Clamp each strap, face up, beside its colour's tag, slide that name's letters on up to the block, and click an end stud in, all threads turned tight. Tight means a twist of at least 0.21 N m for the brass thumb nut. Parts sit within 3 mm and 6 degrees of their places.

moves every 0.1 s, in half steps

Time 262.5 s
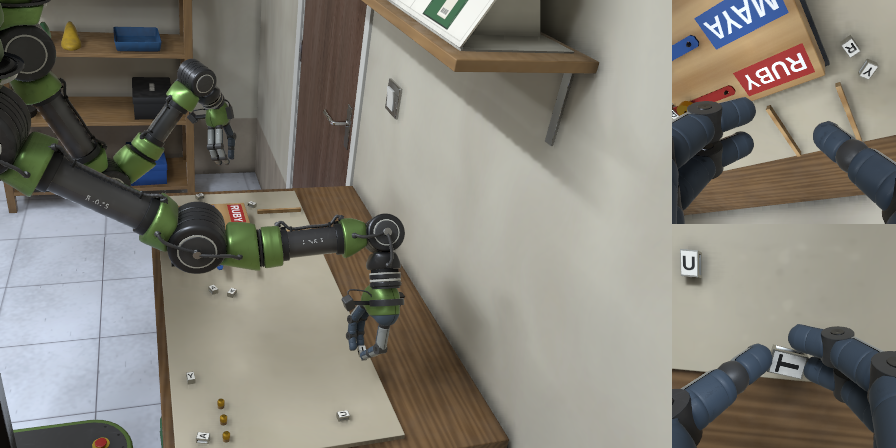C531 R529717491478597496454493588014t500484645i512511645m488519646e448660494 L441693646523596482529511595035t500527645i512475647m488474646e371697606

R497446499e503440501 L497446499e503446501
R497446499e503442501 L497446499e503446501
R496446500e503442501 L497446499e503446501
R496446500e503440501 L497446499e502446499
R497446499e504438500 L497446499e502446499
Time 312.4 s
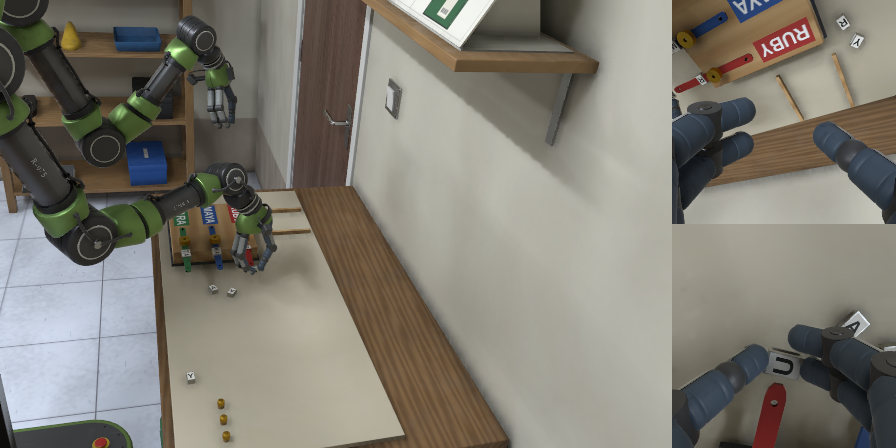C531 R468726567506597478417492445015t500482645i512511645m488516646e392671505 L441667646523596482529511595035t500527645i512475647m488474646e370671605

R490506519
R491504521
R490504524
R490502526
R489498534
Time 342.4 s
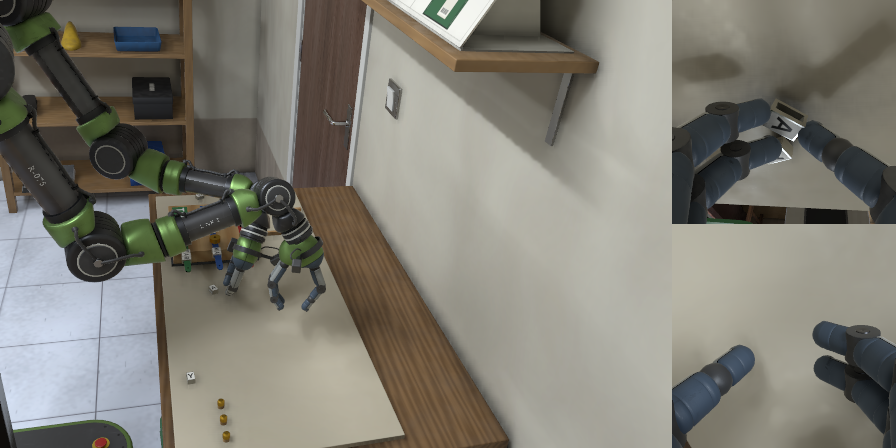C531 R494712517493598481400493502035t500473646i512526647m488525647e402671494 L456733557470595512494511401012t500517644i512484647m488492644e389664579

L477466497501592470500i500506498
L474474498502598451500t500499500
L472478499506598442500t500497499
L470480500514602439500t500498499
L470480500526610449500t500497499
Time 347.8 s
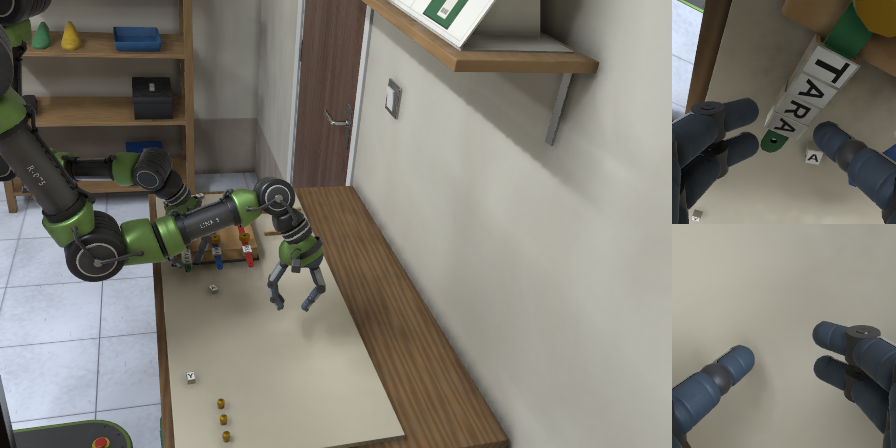C531 R494712517493598481400493502035t500473646i512526647m488525647e402671494 L429726570510595469581511558033t500527645i512476646m488477646e323676588

Li500499500
Li500499500
L498496501
L497478506
L496458518500498500500
L492444555503494501500
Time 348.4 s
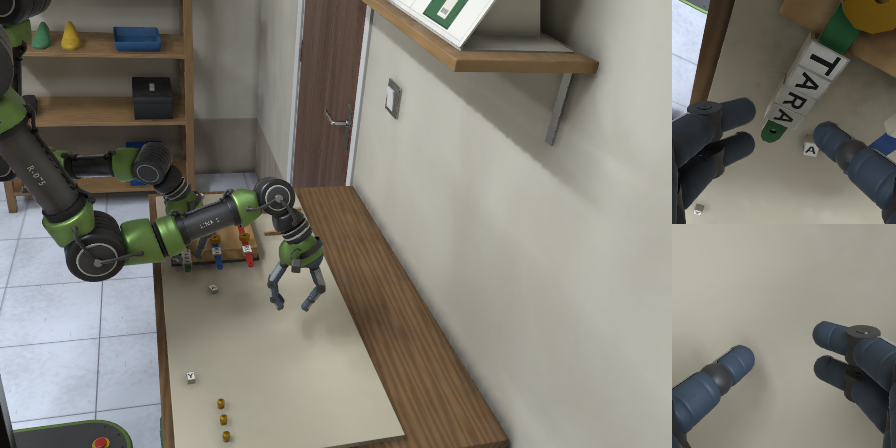C531 R494712517493598481400493502035t500473646i512526647m488525647e402671494 L428722572510595469580511558035t500527645i512475646m488475646e323676588

L490444597503488501500
L485458634504484503500
L484472656505482502500
L482486666505480502500
L481494668505480502500
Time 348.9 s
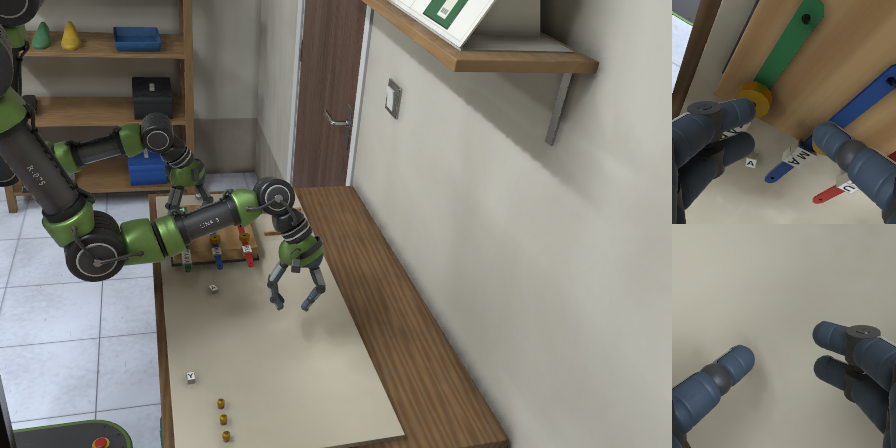C531 R494712517493598481400493502035t500473646i512526647m488525647e402671494 L426715601512595472573510568035t500527645i512475646m488475646e323676582

L482498670506480503500
L482500670506482503500
L482502670506482503500
L482504670506482503500
L481514668506480503500
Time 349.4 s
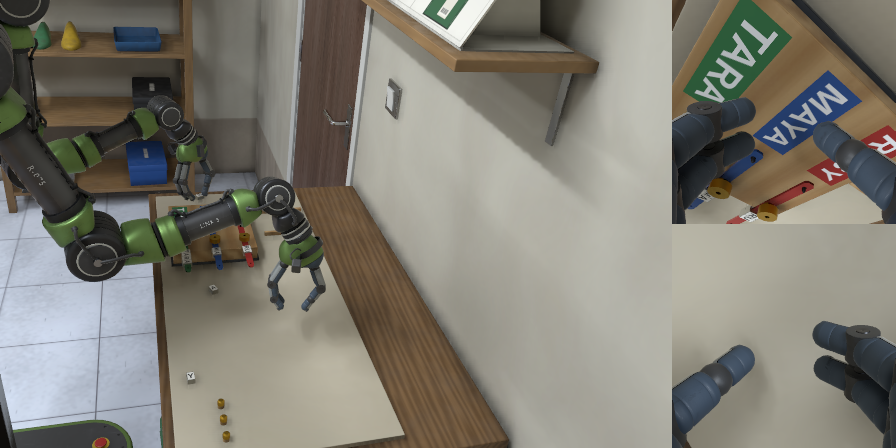C531 R494712517493598481400493502035t500473646i512526647m488525647e402671494 L422716637514596477563509577035t500527645i512475646m488475646e336677583

L483522667506480503500
L484534656506480503500
L485542641506482503500
L487542608505486502500
L492534576
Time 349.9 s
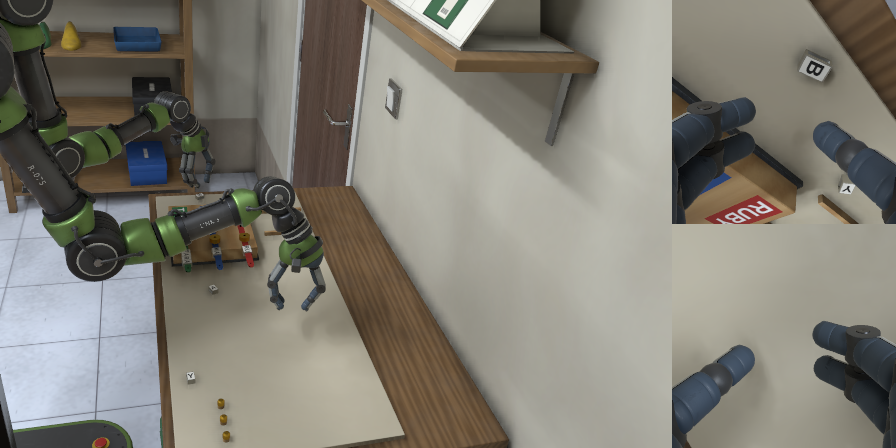C531 R494712517493598481400493502035t500473646i512526647m488525647e402671494 L419723667514597482552508585035t500527645i512475646m488475646e347677595

L496520539503494501500
hold
hold
hold
hold
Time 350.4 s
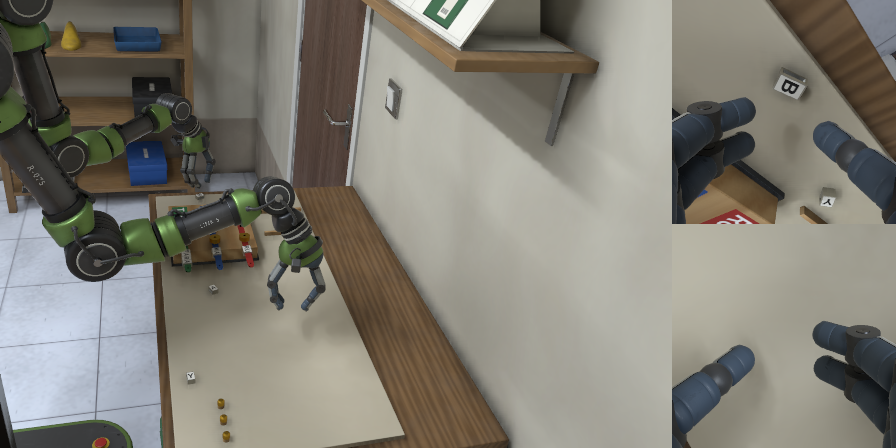C531 R494712517493598481400493502035t500473646i512526647m488525647e402671494 L419725671514597483551508586035t500527645i512475646m488475646e349677597

hold
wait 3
L498514497
L498530497500502500500
L498546497
L499548498
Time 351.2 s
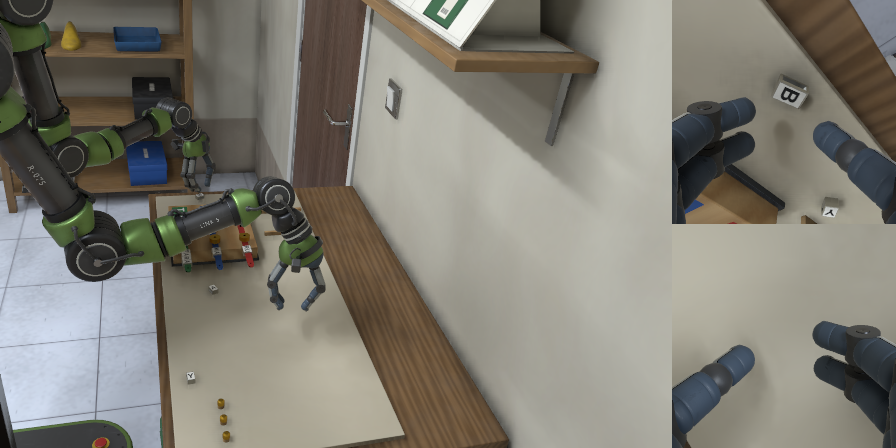C531 R494712517493598481400493502035t500473646i512526647m488525647e402671494 L419728670514597483551508586035t500527645i512475646m488475646e349677597

L499542498
L497532499
L497518499
hold
L499502498
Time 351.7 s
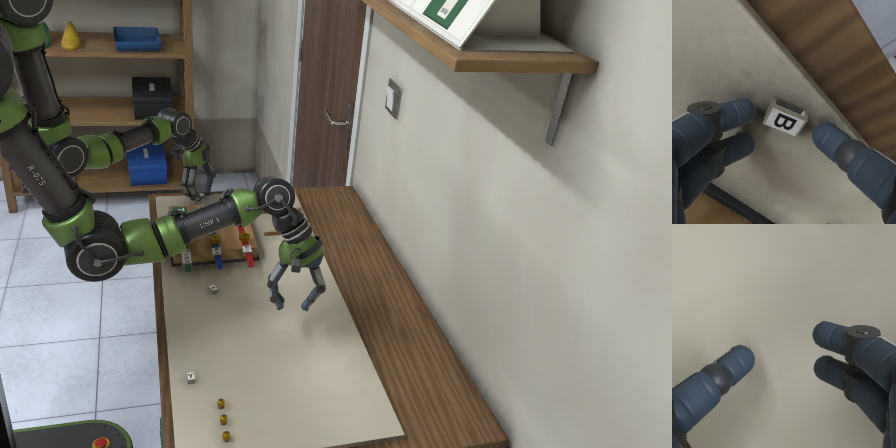C531 R494712517493598481400493502035t500473646i512526647m488525647e402671494 L419736670514597483551508585034t500526645i512475646m488475646e349677597

hold
hold
Lt500493500i500508500m500508500
Lt500499500i500501500m500501500
Lt500495499i500504499m500504499
Lt500492497i500506498m500506498
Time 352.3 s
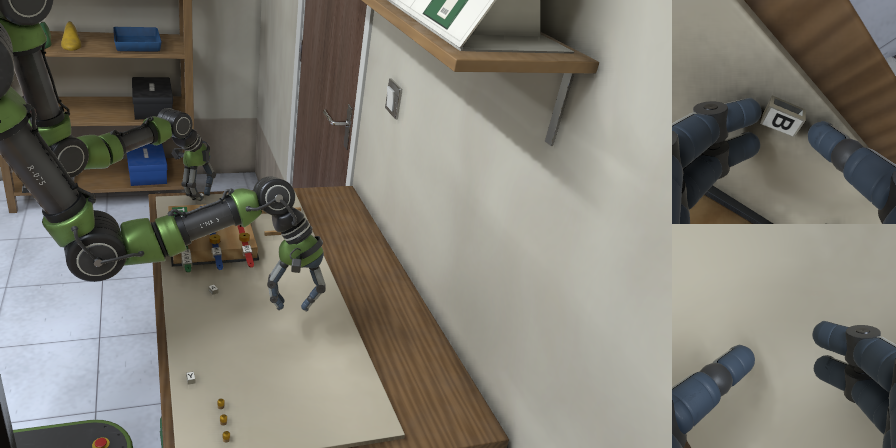C531 R494712517493598481400493502035t500473646i512526647m488525647e402671494 L420736671514597483551507585027t500523645i512478646m488479646e349677597

Lt500491497
Lt500493499m500505499
Li500504500m500503500
Li500505499
L499486498t500496499i500506499m500503500
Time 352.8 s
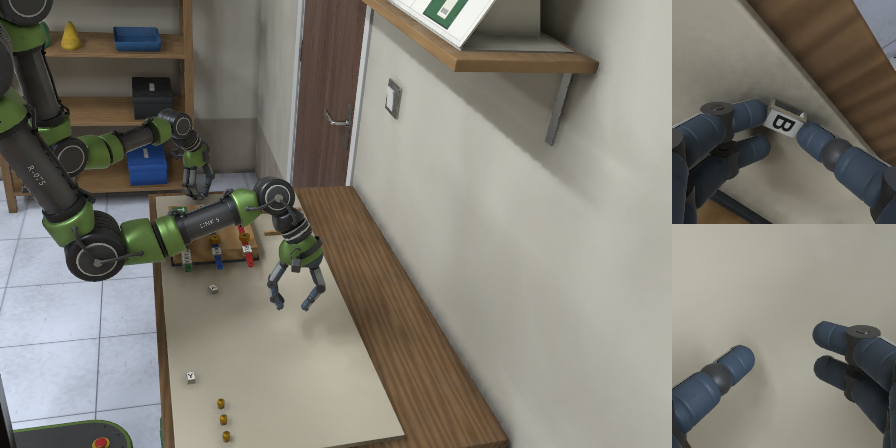C531 R494712517493598481400493502035t500473646i512526647m488525647e402671494 L419736670514597483551508585016t500516644i512482646m488485645e349677597

L499464498
L501432493500504500500t500495499i500506499
L506400483500508500500i500507498m500502500
L520396454500512500500
L540416411500516500500t500495499i500508498m500502500
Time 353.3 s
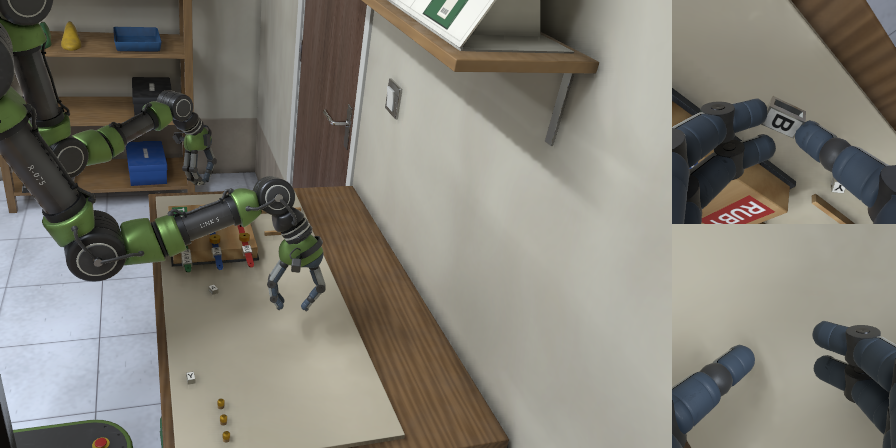C531 R494712517493598481400493502035t500473646i512526647m488525647e402671494 L421720666513598482555507583013t500516644i512482646m488488645e349677597

L556448375500516500500i500509498
L567472353500516500500
L571486348500516500500t500494498m500501499
L570496347499516498500
L570498347497516499500
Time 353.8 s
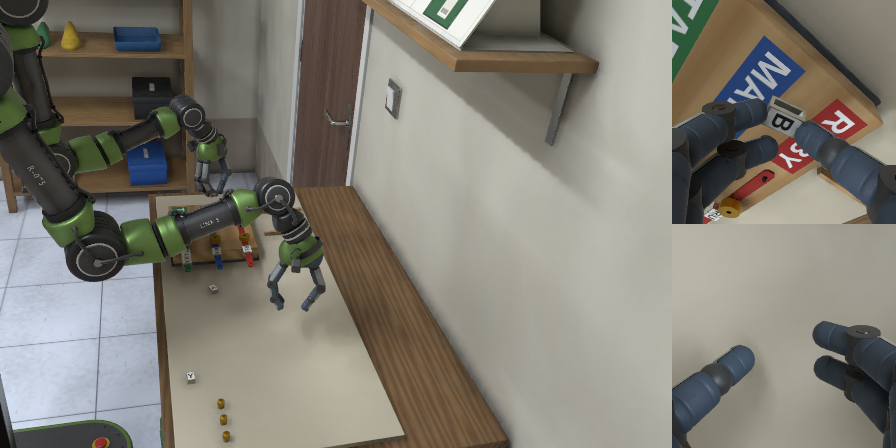C531 R494712517493598481400493502035t500473646i512526647m488525647e402671494 L436715636511598482565507576012t500515644i512482647m488490644e346677590

L570500347497516499500
L571500348497516499500i500510496
L571500348499516498500
L570500347499514498500
L572498346500514500500
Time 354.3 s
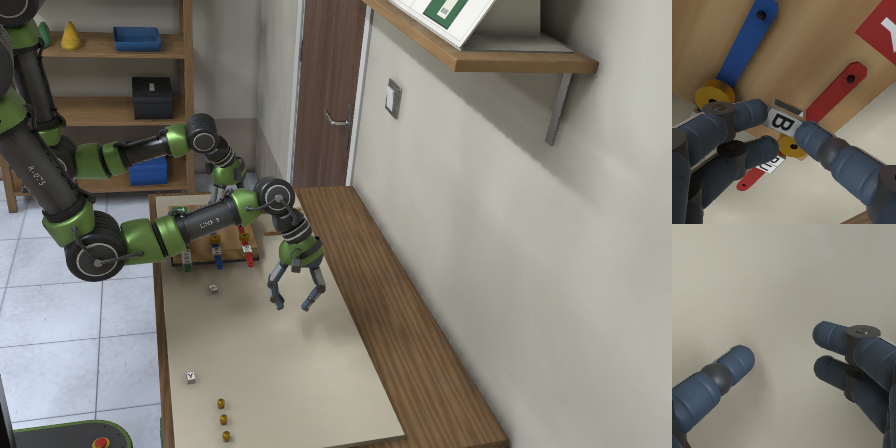C531 R494712517493598481400493502035t500473646i512526647m488525647e402671494 L450716607509598480572507569012t500515644i512482646m488490644e349677588

L573500347500514500500
L571504348498516501500
L566516356497516499500
L560532366497516499500
L546544394499514498500
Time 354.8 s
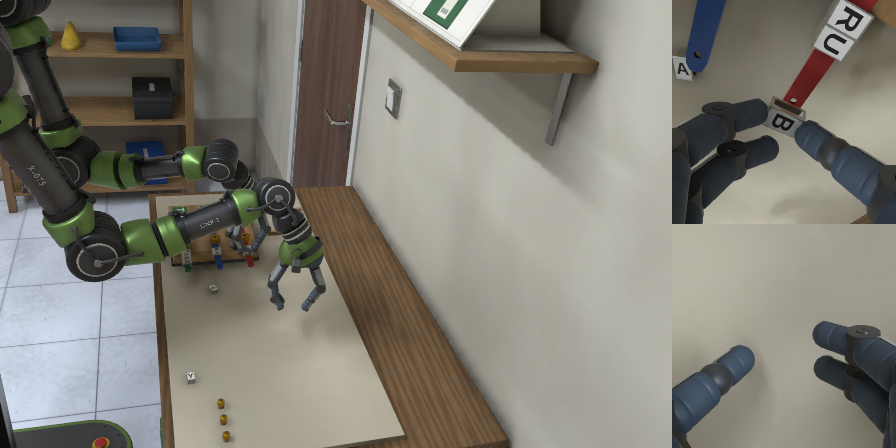C531 R494712517493598481400493502035t500473646i512526647m488525647e402671494 L466719573506598479580508559012t500515644i512482646m488490644e362675584

L528548432499512498500
L514540467
L503524489
hold
hold
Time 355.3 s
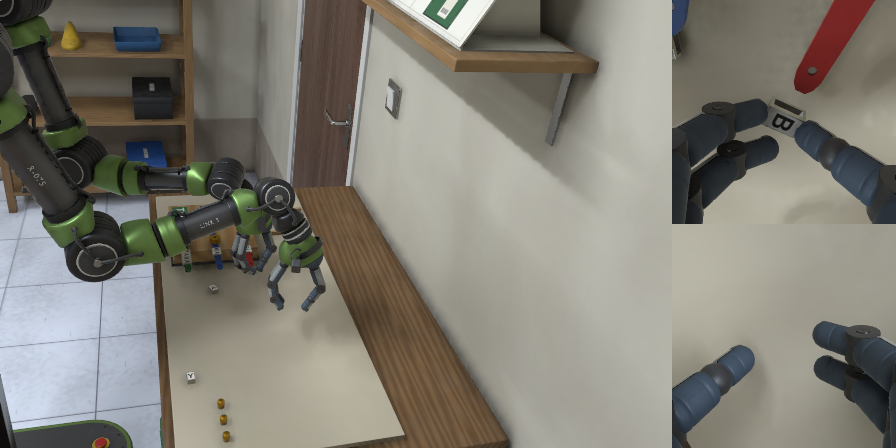C531 R494712517493598481400493502035t500473646i512526647m488525647e402671494 L469726566506598479582508556012t500515644i512482646m488490644e366674582

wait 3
L498498501
L497498502
hold
hold
L498498501
hold
hold
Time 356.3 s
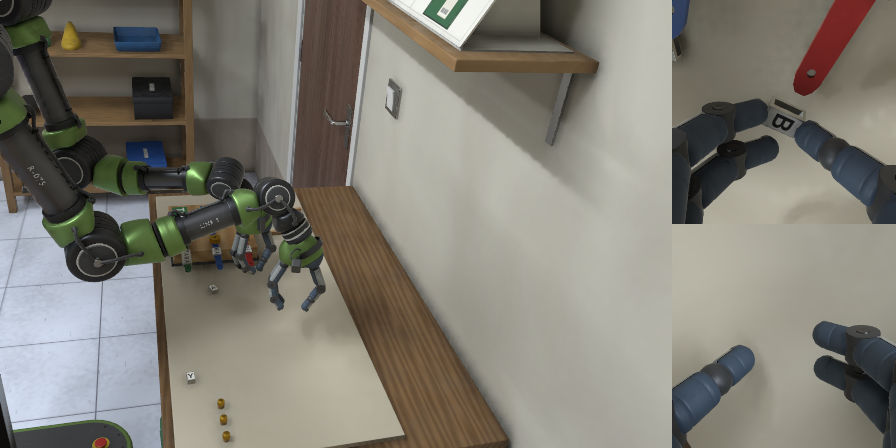C531 R494712517493598481400493502035t500473646i512526647m488525647e402671494 L469726566506597478582508556012t500515644i512482646m488490644e365674582

L498500508500498500500
L496502518500494500500
L494504526
L492504527
L490504528
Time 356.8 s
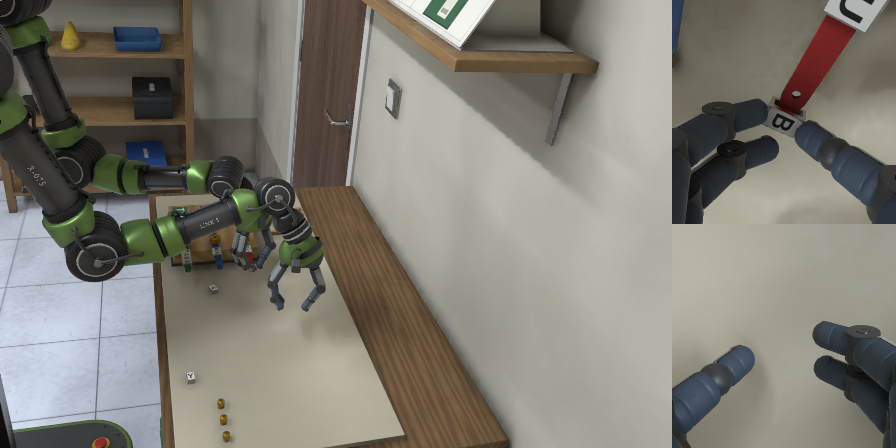C531 R494712517493598481400493502035t500473646i512526647m488525647e402671494 L468726571506597479581508558012t500515644i512482646m488490644e365674583

L489502529
L488500536
L485498543
L485498547
L485500547
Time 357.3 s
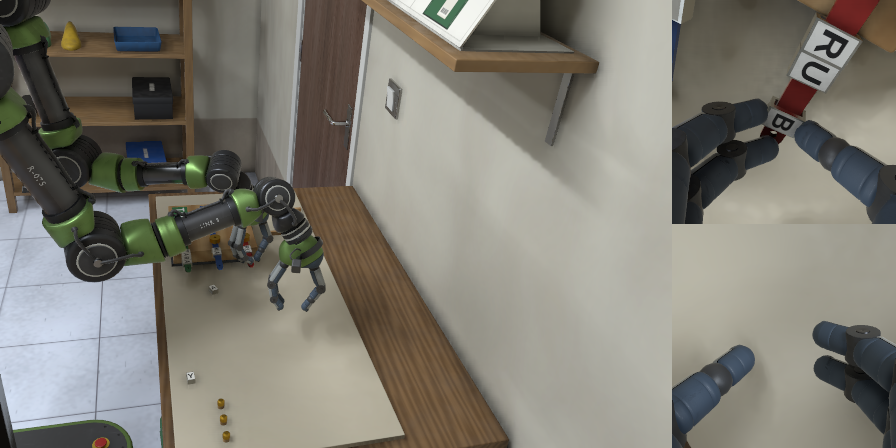C531 R494712517493598481400493502035t500473646i512526647m488525647e402671494 L466727579506597478581508558012t500515644i512482646m488490644e362675585

L488500536
L491498525
hold
hold
hold
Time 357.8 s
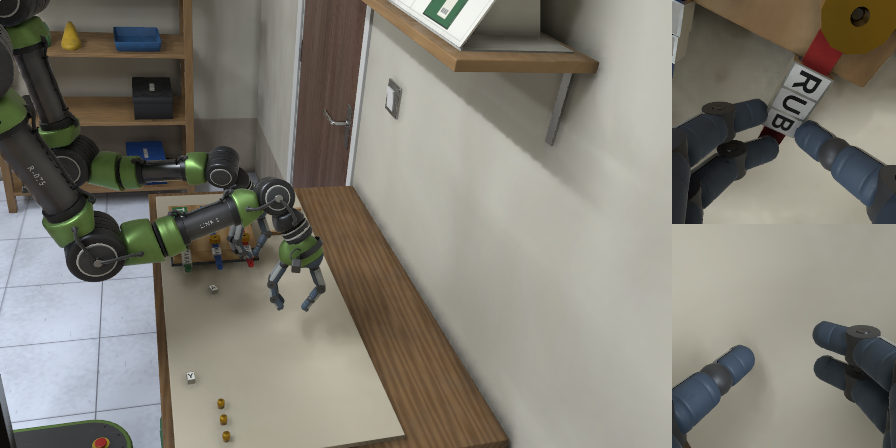C531 R494712517493598481400493502035t500473646i512526647m488525647e402671494 L465727583506597479581508558012t500515644i512482646m488490644e360675586

hold
Lt500497499i500505499
Lt500499500i500501500
Lt500502500i500499500m500498500
Lt500503500i500497500m500497500
Lt500504500i500496500m500495501
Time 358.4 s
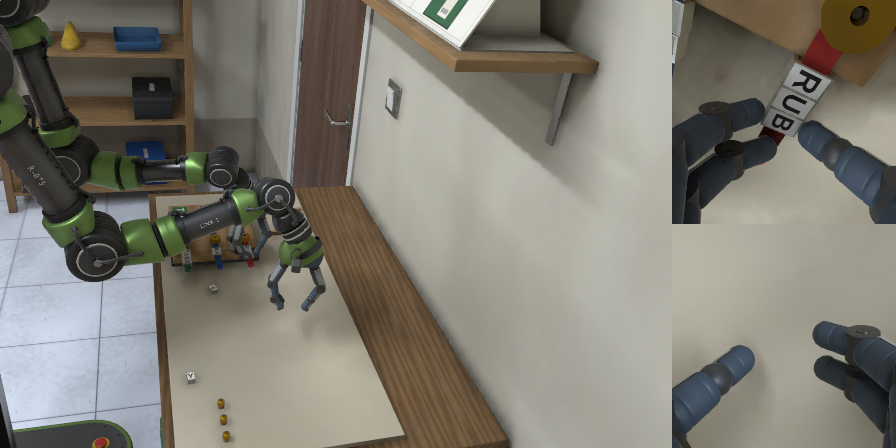C531 R494712517493598481400493502035t500473646i512526647m488525647e402671494 L465726583506597479581508558017t500518645i512480647m488488644e360675586

Lt500508500i500493499m500490501
Li500496500m500489502
Lt500506501m500491502
Lm500494501
hold
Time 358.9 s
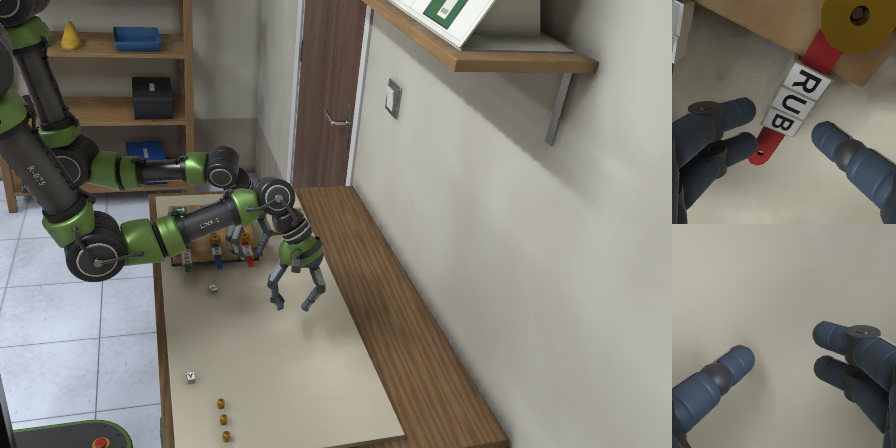C531 R494712517493598481400493502035t500473646i512526647m488525647e402671494 L465726583506597479581508558033t500526645i512475647m488476646e360675586

hold
Lm500499501
L497488502500496500500
L497472506500488500500
L495456516500464500500
L494450531500428500500
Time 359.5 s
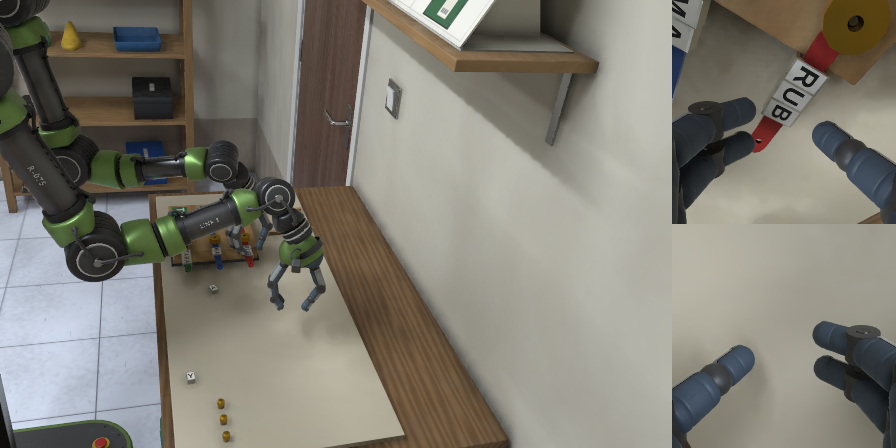C531 R494712517493598481400493502035t500473646i512526647m488525647e402671494 L464722585509597479573508567034t500526646i512475647m488475647e360675586

L493456545500398500500
L492466555500380500500
L493476561502374499500
L492482564502372499500
L492488564502372495500
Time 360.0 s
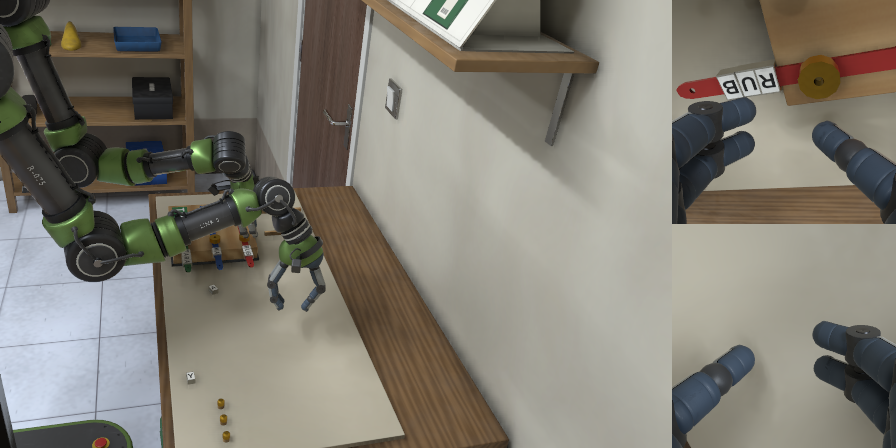C531 R494712517493598481400493502035t500473646i512526647m488525647e402671494 L463716597522597493496508600034t500526646i512475647m488475647e365674585

L489494563497374483500
L489498563496380468500
L488500561493386451500
L487500560489388444500
L486500561484388443500
